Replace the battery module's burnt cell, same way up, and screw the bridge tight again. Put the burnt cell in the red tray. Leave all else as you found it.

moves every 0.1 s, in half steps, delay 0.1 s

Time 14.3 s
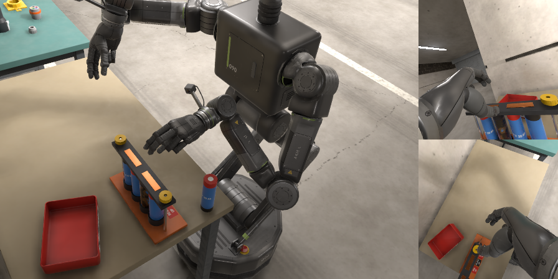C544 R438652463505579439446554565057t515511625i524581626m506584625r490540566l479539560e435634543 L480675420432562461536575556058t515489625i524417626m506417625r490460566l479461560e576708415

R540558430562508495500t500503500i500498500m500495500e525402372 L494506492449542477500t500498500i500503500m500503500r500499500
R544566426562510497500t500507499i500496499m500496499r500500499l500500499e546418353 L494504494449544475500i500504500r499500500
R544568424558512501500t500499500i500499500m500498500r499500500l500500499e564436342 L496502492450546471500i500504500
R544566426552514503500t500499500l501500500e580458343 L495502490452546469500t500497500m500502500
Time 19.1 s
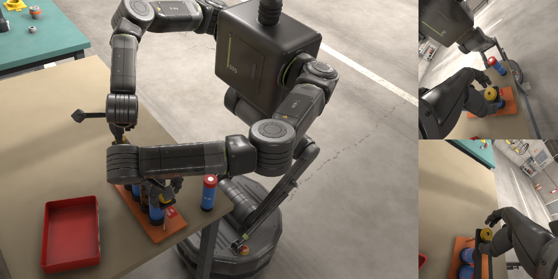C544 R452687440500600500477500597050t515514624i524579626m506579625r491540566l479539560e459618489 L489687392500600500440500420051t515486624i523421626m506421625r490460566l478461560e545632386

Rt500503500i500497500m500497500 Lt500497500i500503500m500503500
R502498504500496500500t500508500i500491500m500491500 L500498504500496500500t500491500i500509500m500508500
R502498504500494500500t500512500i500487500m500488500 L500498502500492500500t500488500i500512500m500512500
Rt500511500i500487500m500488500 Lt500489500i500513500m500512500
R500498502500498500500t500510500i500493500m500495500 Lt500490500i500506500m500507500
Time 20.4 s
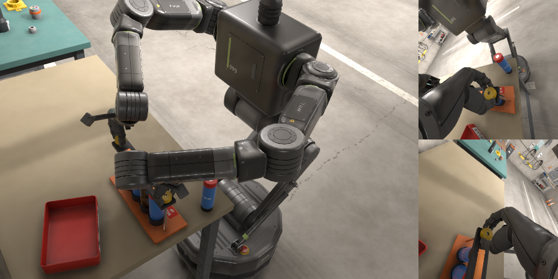C544 R452687440500600500440500580023t516527624i524563625m506565625r490540562l479539556e457613494 L489687392500600500476500403024t515472623i525434625m507433625r490460561l479461556e556633380

R500496504500384500500 L498496502500380502500l500500498e612486468
R500496504500382500500t500519494m500491496r500501497l500500498e460482572 L498496500500380502500
R500496504500384500500 L498496502500380502500m499508497r500499498l500499498
R498498504500390500500 L498496502500386502500e586466493
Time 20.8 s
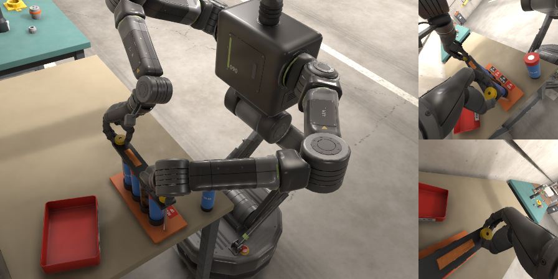C544 R452687440500600500400500510022t518527624i524563625m506565625r490541558l479539553e449608508 L489687391501600499555499417024t516472624i524433625m507434625r490460559l479460553e577629376

R498496504500402500500t498519494r500501498l500501499 L498496502500398502500
R498496504500416500500 L498496502500416502500t501483495r500499499l500499499e536450508
R498498504500426498500 L498496502500424502500
R496496504500430498500t497518494i498491497r499501499l500501499 L498496502500428502500
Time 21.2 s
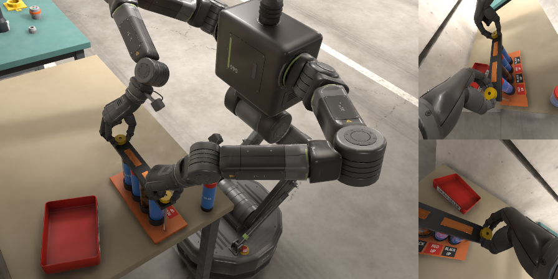C544 R453687440500600500416500446022t518527624i524563625m506565625r490542556l478540552e443609523 L489687391501600500595499469023t516473624i524434625m506435624r490459557l478459552e586620377

R496496504500432500500e481510557 L498496504500432500500m500506498r499499499l500499499e500472508
R496498504498434500500 L498496504500432500500e496504498
R496498504500434498500 L498496502500432500500e494526492
R496498504500434498500 L498496502500430500500e480532493
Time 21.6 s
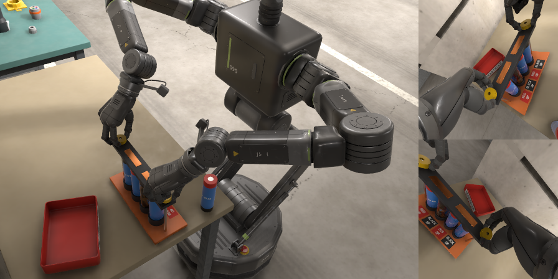C544 R453687440499600500451500413022t517527624i524563625m506565625r490542556l478541551e440611533 L489687392500600500599499516023t514473624i524435625m506435625r490458556l478458551e586619377

R496498504500434498500t497518495r500501500 L498496502498430500500e470534494
R494498504500434498500 L496496502498430500500
R494498504502434498500e491524515 L498496500498432500500
R494498504500436498500 L498496502498432500500t504482495r500499500
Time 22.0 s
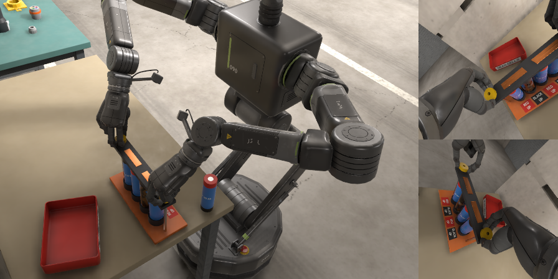C544 R453687440500600500490500400022t516527624i524563625m506566625r490543556l478541551e439613538 L489687392500600501583500555023t514473624i524435625m506435625r490458556l478458551e582623376

R494498502500436498500 L498496502498432500500
R494498502500434498500 L496496502500430498500
R494498502500424498500t496517494e491560476 L496496500500422498500
R494498502500412498500 L498496500500412498500t505481495e417484527
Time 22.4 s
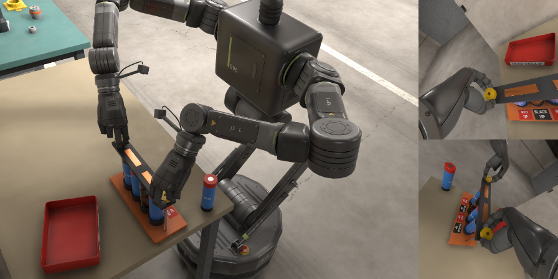C544 R453687441499600500541500409022t516528624i524564625m506566625r490543556l478541551e436626537 L489687392500600501544500590023t513473624i524435625m505435625r490457556l478458551e567621379

R494498500502402498500 L498496502498400498500
R494498500502392498500 L498496502498390498500e408492539
R496498500502384498500e524526391 L498496502500382498500e409476551
R496498500502382498500 L498496502500380498500t506482494e417464557
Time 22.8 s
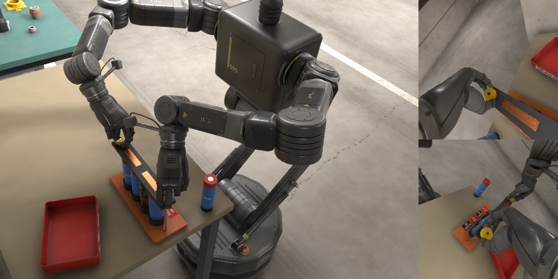C544 R452687441499600500591500458022t516528624i524564625m506566625r490543556l478541551e438634521 L489687392499600500475500597023t513473624i524435625m505435625r490457556l478458551e550618386

R498496500502380500500 L498496502500378498500e425470556
R500498500502380500500 L500496502500378498500e439482549
R500496500502406500500 L500496502500404500500
R500496498504448500500t498516495m500488495 L498496502500448500500
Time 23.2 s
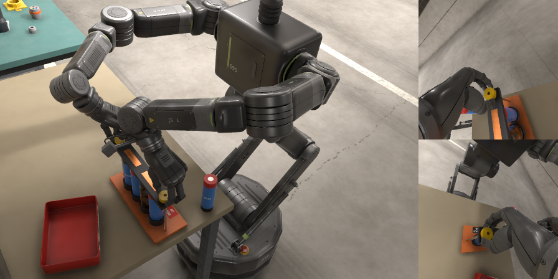C544 R452687441500600499593501537022t514528623i524564625m506567625r490543556l478541551e447635501 L489687392500600499412500548023t513472623i524434625m505434625r490457556l478458551e538614395

Lt507483495m501509497
R502496500
L500496502
Rt499512497i499493498m500491497 Lt504487497i498508498m500507498
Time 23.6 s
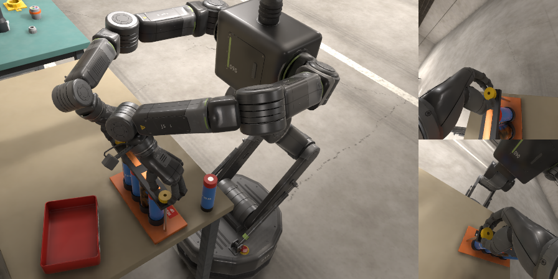C544 R452687441500600500587500550022t514528624i524563625m506566625r490543556l478541551e448635499 L489687392500600499406500535023t515472623i524434625m506434625r490457556l478458551e537615395

R502496500500504498500t500504499i500498499m500497499 L498496500502502500500t501496499i499503499m500502499
R502496500500510498500t500499500i500501500m500501500 L498496500502506500500t500501500i500499500m500499500
R500496500500522500500t500499500i500501500m500501500 L500496500502518500500t500501500i500499500m500499500
R502496500500536500500t500498500i499501500m500501500 L500496502502536498500t500502500i500499500m500499500
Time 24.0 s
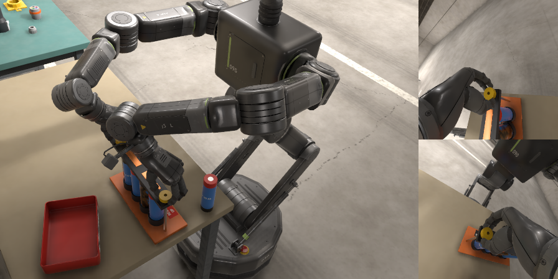C544 R452687441500600500590500544026t514527624i525566625m506570626r490543556l478541551e447635500 L488687392499600499408500540027t514473624i524432625m506431625r490457556l478458551e538614395

R502498500500568500500t500497500i499502500m500501500e471502554 L500498502502568498500t500502500i500498500m500499500e518476499
R502498500500598500500t500495500i499506499m500503499r500499501l500499501 L500498504500596500500t501504500i500496500m500497500
R502498502500614498500i499506499m500504499r500500503l501498503e456496605 L502496504500612500500m500497499
R504498502498618498500i499505500r500499504l501498505 L504496504500614500500r500502502l500501501
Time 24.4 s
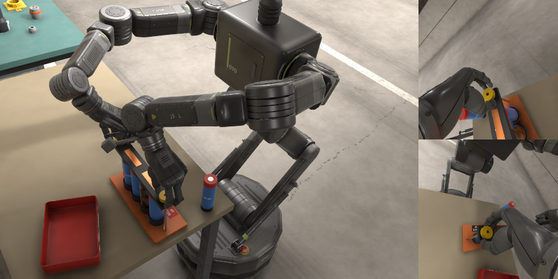C544 R452687440499600500599501488036t514522624i524572625m506573625r490543557l478540552e440635515 L488687392500600500447500585034t515477624i524428625m506428625r490457556l478458551e544609393

R504496502500618498500i500502500m500501500r500499503l500500504e472480608 L504498502500614500500t500502501i500499500r500501504l501503503e570478470
R504496502500616496500t501499501i500500501m500499501r500497504l500500502 L504498502500612500500r500503505l501502506
R504496502498608496500i500499500r500498504l500500502e492456579 L502498502500604500500m501500501r500501506l501501504
R504498500498598498500m500499500r500498503e503436556 L502498502500596500500e584524459
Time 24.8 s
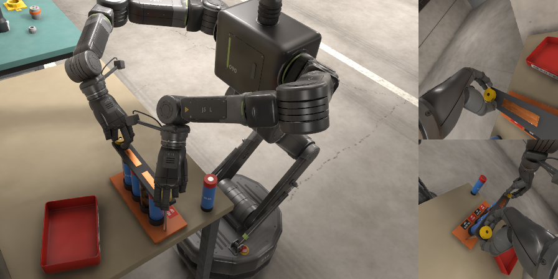C544 R452687441499600501562501421038t515521624i524574626m506573626r490540563l478539557e436629534 L488687392500600500522500598037t514479624i524428625m506427625r490460562l478460556e560606386

R502498500498586498500i500499500r500500502l501500502 L502498500500584500500i499500500r500499503l500500502
R502498500498576498500r500500502l501500502e517424513 L504500498500572500500r500500502
R502496500498566498500 L502498498500564502500r500500502l500500502
R502496502500562500500r500501501 L502496500500560502500
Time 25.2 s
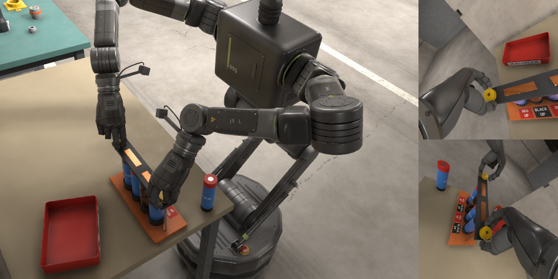C544 R452687440500600500512500401037t515521625i523573625m506573625r490540565l479539559e439614538 L488687392500600500568500573037t514479625i523427625m507427626r490460565l478460558e574610380

R502500502502562500500e517456483 L502498502500562500500l501500501
R502498502502566500500e503496486 L502498502500566500500
R500498500500568500500e491528486 L500498502500568500500l500500501
R498496500498570500500e489536483 L500498502500568500500
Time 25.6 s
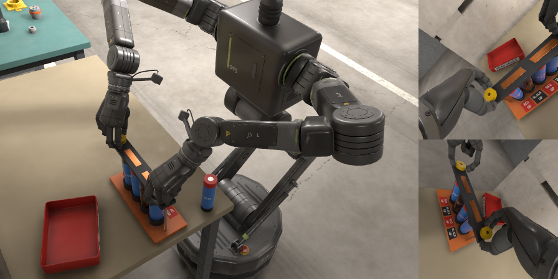C544 R452687441500600501469501405037t515521625i523573625m506573625r490540566l479539559e440610535 L489687392501600500593499536037t514479625i523427625m507427626r490460566l479461559e583613379

R498496500498572500500 L500498502500568500500
R500498500498570502500 L500498500500568502500
R502496500498570502500 L502496500500570502500
R502498502500572500500e517488441 L502498500500572500500
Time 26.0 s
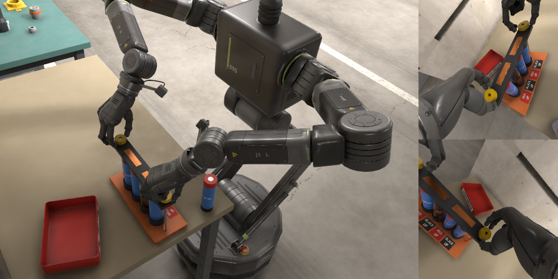C544 R452687440500600500428500431037t515521625i523573625m506573625r490540566l479539559e440613527 L488687392500600500599500489037t515479625i523427625m507427626r490460566l478460560e587618377

R500498502500574500500 L502498502500574500500
R500498502500574500500 L500498504500576500500
R500500502500584500500e528498426 L500498504500586500500
R500498502500598500500 L500498504500600500500
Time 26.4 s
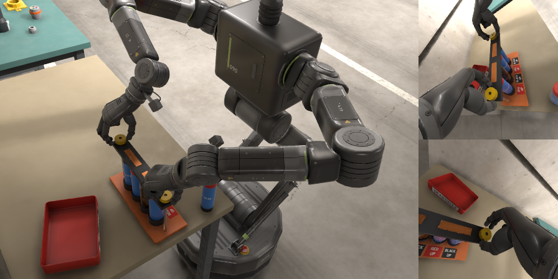C544 R452687440500600500402500479037t515521625i523573625m506573625r490540566l479539559e445611514 L489687391501600500580499439037t515479625i523428625m507427626r490460566l478460560e582627375

R500498502500608500500e537512416 L500498504500610502500
R500498502500612500500e542514418 L500498504500614502500
R500498504500614500500 L500498504500616500500
R500496504500614500500e533526438 L500498504498616500500e388506534
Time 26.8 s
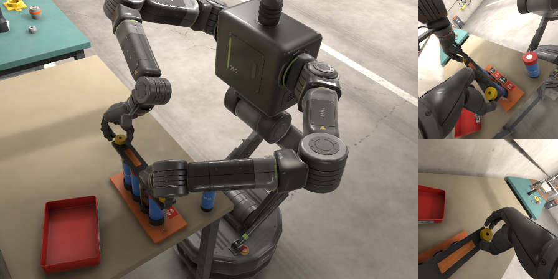C544 R452687440500600500416500554037t515521625i524573625m506573625r490540566l479539559e453614499 L488687391500600501514501401037t515479625i523428625m507427626r490460566l478460560e563632378

R500498504500614500500e537518442 L500498504498616500500
R500498504500614500500e535512450 L500496502498614500500
R502498502500582500500 L502496502498582498500
R502500502500540500500 L502498502496540498500
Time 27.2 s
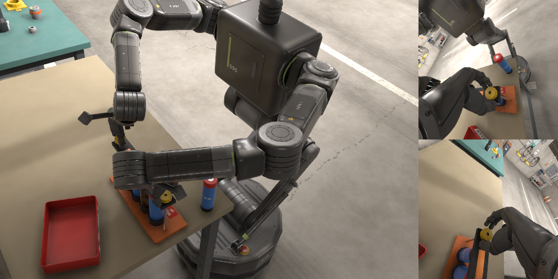C544 R452687440500600500473500596037t515521625i524573625m506573625r490540566l479539559e459617490 L488687392500600502444501417037t515479625i523428625m507427626r490460566l478460560e546632386

L502498500496510498500
hold
hold
hold
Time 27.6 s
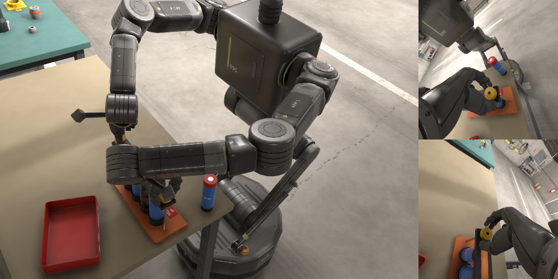C544 R452687440500600500477500597037t515521625i524573625m506573625r490540566l479539559e459618489 L489687391500600500440500420037t515479625i523428625m507427626r490460566l478460560e545632386

hold
L500496502
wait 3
R500496504500496500500t500505500i500496500m500496500 L500496504500496500500t500495500i500504500m500505500
R500496504500492500500t500510500i500490500m500491500 L500496504500494500500t500494500i500510500m500510500
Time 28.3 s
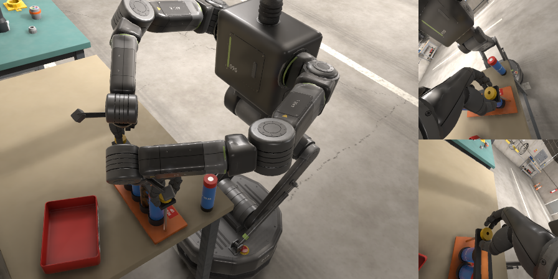C544 R452687440500600500476500597035t515522625i524572626m506572625r490540566l479539559e459618489 L488687391500600500441500419035t515478625i523429625m507428626r490460566l478460560e545632386

Rt500503500i500498500m500499500 Lt500494500i500505500m500506500
Rt500509498i500497499m500497499r500500499l500500499 Lt500495499i500499499m500500499
Rt501515496i499496498m500495498r500500497l500500497 Lt500499500i500504499m500503499
R500500502500492500500t501519494i499492498m500492497l501500497 L500500500500492500500t501493498i499508499m499508498r500500499l501500499
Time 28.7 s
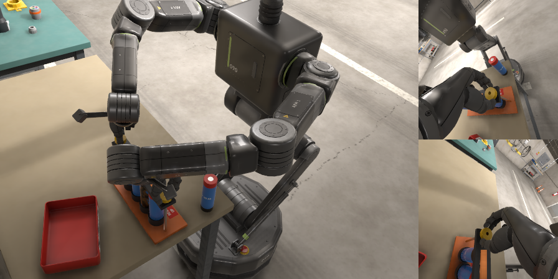C544 R452687440500600500474500596024t515527624i523566625m506567625r490540564l478539558e459618489 L488687391500600500443500418027t515473624i524430625m507431626r490460566l478460560e545632386

R500498504500458500500t501518494r500500497 L502498502498456500500t502486496i499513497m499512496r500500497l501500497
R498496506500418500500t501519494i499492498m500491497r500500497l501501498e491464525 L502498502498416502500t502481494i498514496m499514495e564502464
R498496506500394500500l500500498 L500498502500392502500m500512495r500500497l501500497
R498496506500384500500r500500497l500500498 L500496502500384500500i498512497m500511496r500500497e602492462
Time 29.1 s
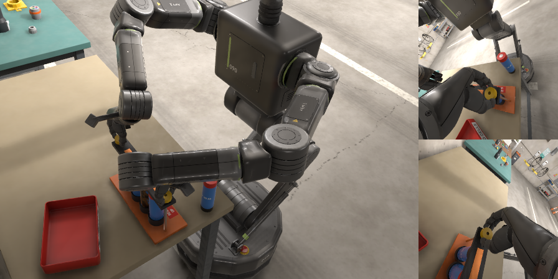C544 R452687440500600500433500574023t516528624i523564625m506566624r490540561l479540555e457612494 L489687392500600500486500401023t514472624i524433625m506434625r490460563l479460556e556632381

R498496506500380500500i499494498m500493498l500500498 L500496502500380500500l500500498
R498498506500378500500r500501497l500501498e456486576 L500498502500378500500r500500497l500500498
R498498506500382500500 L500498502500382502500e605478484
R496498506500390500500 L498496504500388502500r500499497l500499498
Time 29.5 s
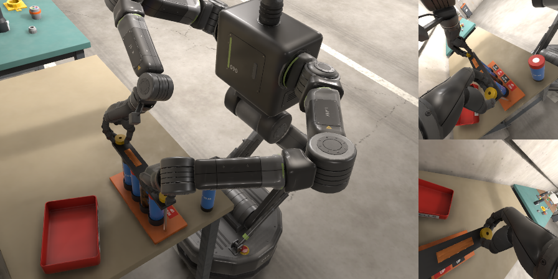C544 R453687440501600500400501501023t517527624i523565624m506566624r490541558l478541552e449608508 L489687391501600499563499422023t514472624i525434626m506434625r490460560l479460554e577629376

R496496506500402500500t498520494r500501499l500501499 L498496504500402502500
R496498504500416500500 L498498502500416502500e540448508
R496498504498424500500 L498498502500424502500t503480494m500509497r500499498l500499498
R494498504498428500500r499501499 L500496504500428500500
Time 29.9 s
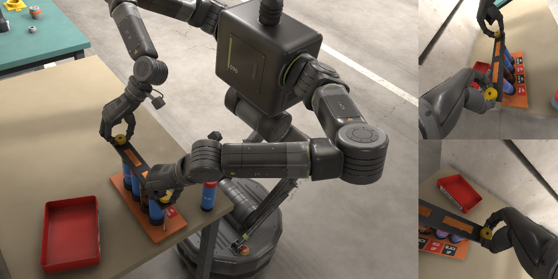C544 R453686440501600500418501443023t517528624i523565624m507566625r490542557l478542552e443609523 L489687391500600500596500474023t514473624i525434625m506435625r490459557l478459552e586619377

R494498504498430500500e483510559 L500498504500430500500e501460512
R494498504500432502500 L498498504500432500500r499498499e494488504
R494498504500434502500 L498498504500434500500e496518494
R494498504500432500500 L498498502500432500500e485534491
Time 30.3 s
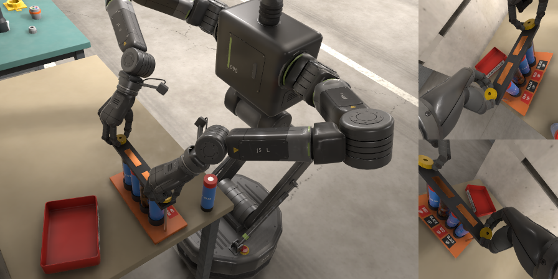C544 R453686440500600501453501412023t517528624i523565624m507566625r490542556l478542551e440611533 L489686392500600500598500520023t513473624i525435625m506435626r490457556l478458551e586616378

R494498504500432498500t497519494r500501499l500500499 L498496502500430500500t506480494e475536491
R494498504500432500500 L498496502500430500500
R494498502498432500500 L498496502500430500500
R494498502498432500500 L498496502500432500500
